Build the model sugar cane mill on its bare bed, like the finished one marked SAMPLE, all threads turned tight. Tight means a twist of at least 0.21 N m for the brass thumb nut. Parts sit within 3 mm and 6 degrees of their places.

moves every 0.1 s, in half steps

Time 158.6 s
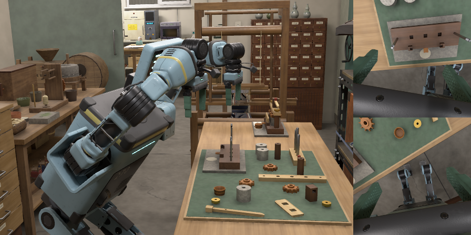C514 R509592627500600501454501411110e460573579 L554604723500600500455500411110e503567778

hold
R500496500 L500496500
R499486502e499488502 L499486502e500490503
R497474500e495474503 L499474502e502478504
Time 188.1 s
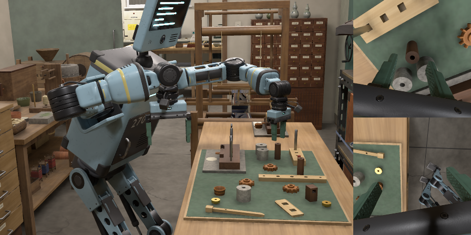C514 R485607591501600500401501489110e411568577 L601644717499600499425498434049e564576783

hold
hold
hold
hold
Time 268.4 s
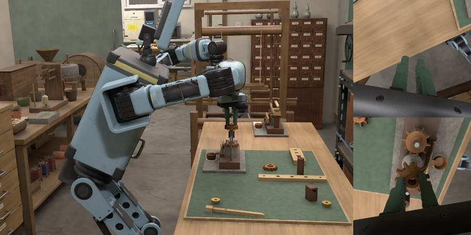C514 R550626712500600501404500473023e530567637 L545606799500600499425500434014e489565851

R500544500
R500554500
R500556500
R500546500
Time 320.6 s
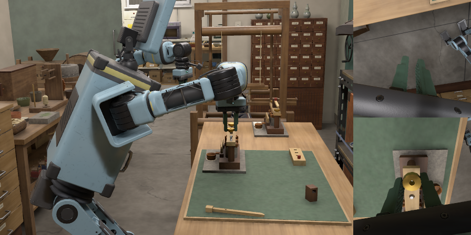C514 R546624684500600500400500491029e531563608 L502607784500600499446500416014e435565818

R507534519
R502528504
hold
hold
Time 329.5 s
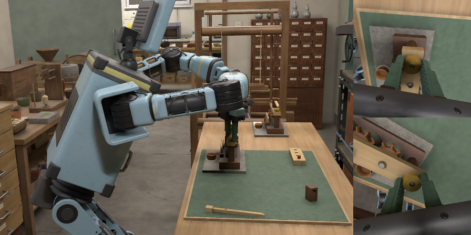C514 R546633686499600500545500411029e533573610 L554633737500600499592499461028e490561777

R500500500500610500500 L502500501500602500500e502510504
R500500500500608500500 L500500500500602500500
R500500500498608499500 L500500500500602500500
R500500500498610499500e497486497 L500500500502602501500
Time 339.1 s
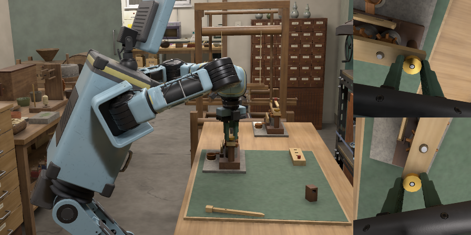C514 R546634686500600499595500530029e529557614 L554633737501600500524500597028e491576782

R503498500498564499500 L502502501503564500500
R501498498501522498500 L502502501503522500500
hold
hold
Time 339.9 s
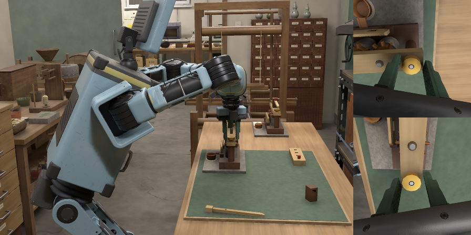C514 R546634686500600499599500511039e529555615 L554634737501600501542499591038e491575782

R500500500500492500500 L500498500500492500500
R500500500500454500500 L500498500500454500500
R500502500500414500500 L498500499498414499500
R500502500499396502500e505516494 L498500499498396499500e500490497
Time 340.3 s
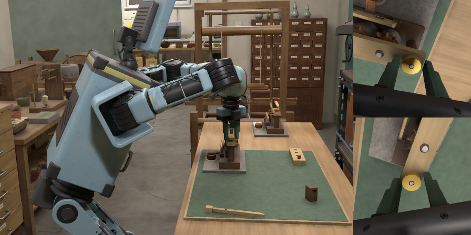C514 R546634686501600499585500552039e529557614 L554634737501600500499500600038e491576782

R500500500499392502500 L500500500500392500500
R500498500500390500500 L502498501501390498500
R500502500500392500500 L500502500500392500500e502490494
R500502500499392502500 L498500499500392500500
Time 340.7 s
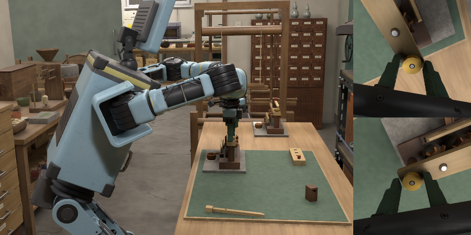C514 R546634686501600500519500598039e531561612 L554634737500600501426499567038e491573781

R500500500499392502500e504514495 L500500500500392500500
R500500500500392500500 L500500500498392499500
R499500502502392501500 L500500500500392497500e497488500
R499502502499392502500 L500500500500392500500
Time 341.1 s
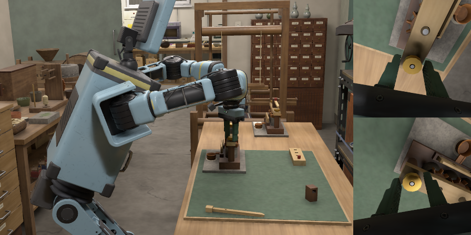C514 R546634686500600501441500581039e532565611 L554634737500600501400500491038e491571780

R502498501500392500500e503512497 L500498500500392500500
R500500500500392500500 L500500500500392500500
R500500500499392502500 L500500500500392500500e500488497
R500500500499392502500 L500500500500392500500
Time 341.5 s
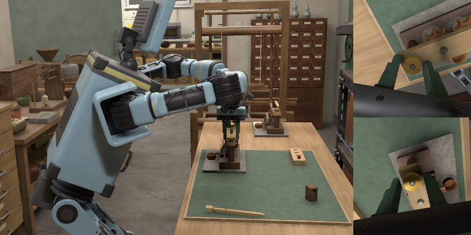C514 R547633686500600500401500512039e532568611 L554633737499600500439499421038e491570780

R500500500502392501500e504508498 L500500500498392499500e497486500
R498502499502392501500 L500502500498392499500
R500500500500392500500 L500498500500392500500e497486497
R500502500499390502500 L500502500500392500500
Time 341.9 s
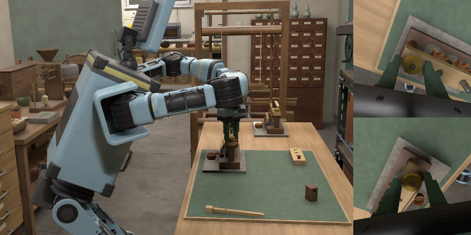C514 R546634686500600501424500435039e533570610 L554634737499600499516499401038e491567779

R500500500499392502500 L501498498501392498500e500486494
R499500502500392500500 L500498500500392500500
R500500500500392500500e502504501 L500500500498392499500e498484496
R500500500500392500500 L500502500498392499500
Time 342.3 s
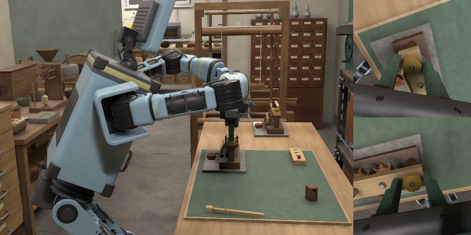C514 R547634686499600500496500400039e533573610 L554634737500600499583499445038e490564778

R500498500500392500500 L500498500501392498500e497478492
R500500500499392502500 L500498500500392500500
R500500500499392502500 L501498498498392499500e498480490
R500502500499392502500 L500502500498392499500
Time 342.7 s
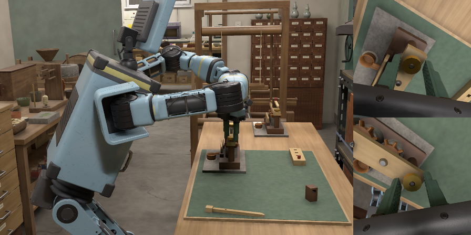C514 R546634686499600499570500429039e533575610 L554634737501600499597499523038e490560777

R500500500500398500500e500500500 L500500500501400498500
R500500500500436500500 L500500500500438500500
L500500500500478500500
hold
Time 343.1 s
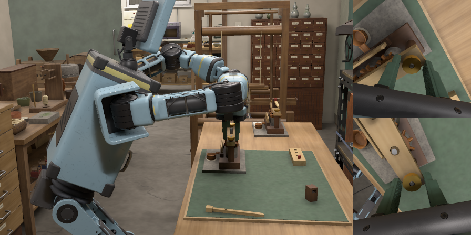C514 R546634686500600499592500460039e533575610 L554634737501600500581499558038e490558775

R500500500500500500462 L500500500500500500462
hold
hold
hold
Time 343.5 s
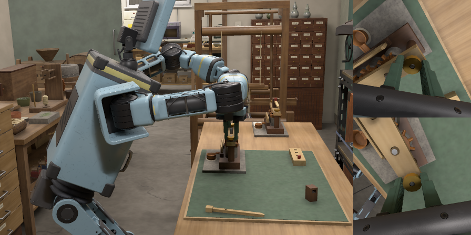C514 R546634686500600499592500460029e533575610 L554634737501600500581499558029e490558775

R500500500500508500500 L502500501500508500500
R500500500500546500500 L502500501500546500500
R500500500500586500500 L502500501500588500500e502512507
R500500500500606500500 L502500501500606500500
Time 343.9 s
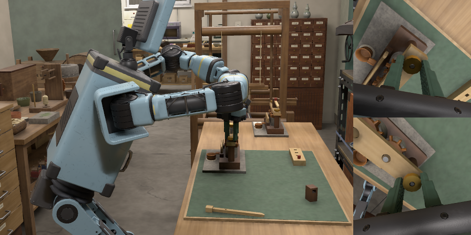C514 R546634686499600499566500425029e533574610 L554634737501600499598499518028e490559776

R500500500500608500500 L502500501500608500500
R500500500501608498500 L502500501500610500500e501516508
R500500500500608497500 L502500501502610501500
R500500500498608499500e497484500 L502500501502610501500
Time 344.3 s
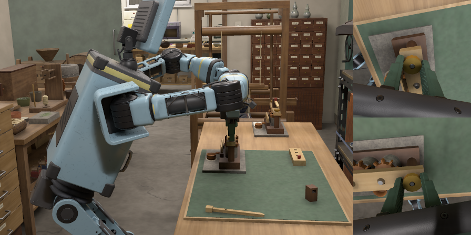C514 R546634686499600500490500400029e533574610 L554634737500600499580499440029e490563778

R500500500500608500500 L502500501502610501500
R499500502500610500500 L502500501502610501500
R499500502500608500500 L502500501502610501500e502512501
R499500502501608498500 L502500501502610501500
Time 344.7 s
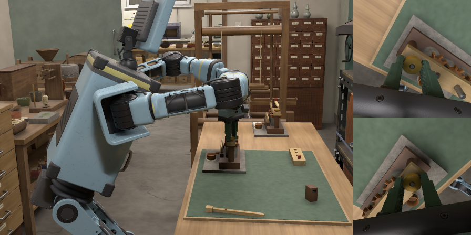C514 R546634686499600501420500440029e533571610 L554634737500600499510499401028e491567779

R500500503500608497500e499484504 L502500501502610501500
R502500501498608499500 L502500501502610501500
R502500501501608498500 L502500501502610501500e503508500
R502500501501608498500 L502500501500610500500
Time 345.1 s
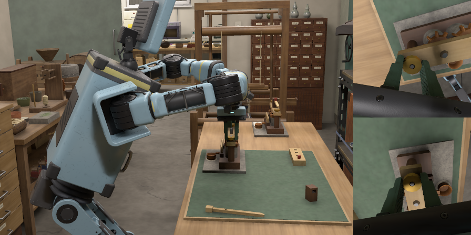C514 R546634686500600501401500517029e532569610 L554634737499600500433499426028e491570780

R502500501501608498500e496482505 L502500501500608500500e503508500
R502500501500610497500 L502500501502608501500
R502500501500608497500 L502500501502608501500e500504500
R502500501500608497500 L502500501502610501500
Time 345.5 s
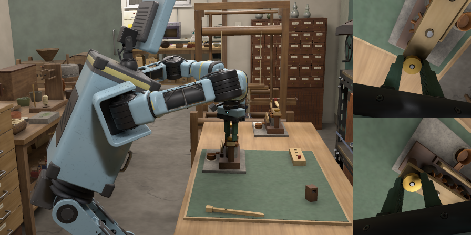C514 R546634686500600501445500584029e532565611 L554634737499600501400499499028e491571780

R503500500500608497500 L500500500502608501500
R503500500498608499500 L500500500502608501500e502510501
R503500500498610499500 L500500500500610503500
R503498500498610499500e495478509 L502500501500610503500e502504501
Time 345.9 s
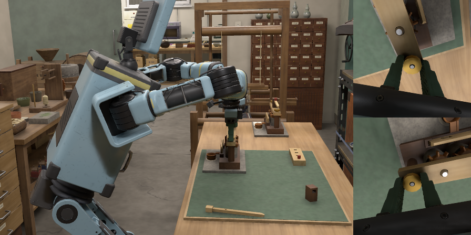C514 R546634686500600500524500597029e531563612 L554634737500600501431500573028e491574781

R503498500498608499500 L502500501502610501500
R503498500498608499500 L502500501502608501500
R503498500498610499500 L502500501502608501500e497504503
R503498500498608499500 L502500501502608501500
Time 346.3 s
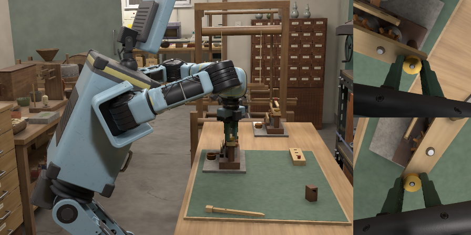C514 R546634686500600500588500548029e530559613 L554634737501600500507500600028e491575782

R503498500498600499500e492478509 L502500501502602501500
R503498500498562499500 L502500501500564500500
R501498498498522499500
hold
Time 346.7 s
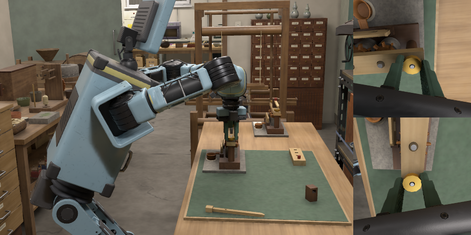C514 R546634686500600499599500512029e529556615 L554634737501600500544500590028e491576782

hold
R501498498498500499510 L500500503501500498510
hold
R500500500500500500500
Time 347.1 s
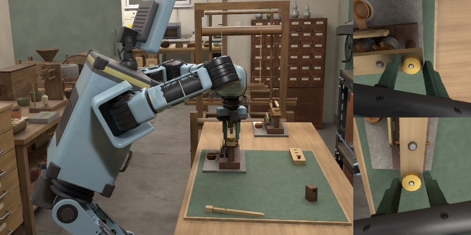C514 R546634686500600499599500512039e529556615 L554634737501600500544499590038e491576782

hold
R500500500500492500500 L498502499500492500500
R500500500500454500500 L500500500500458500500e500490497
R500500500500414500500 L500500500500420500500
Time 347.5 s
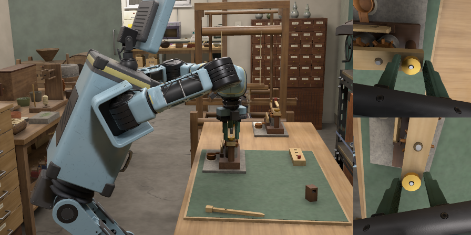C514 R546634686500600499594500535039e529557614 L554634737501600501524499597038e491575782

R500500500500396500500 L501498498500402500500
R500502500499392502500 L498502499500400500500e500492497
R500502500499392502500 L500500500498400499500
R500500500500392500500e504514493 L500498500498400499500
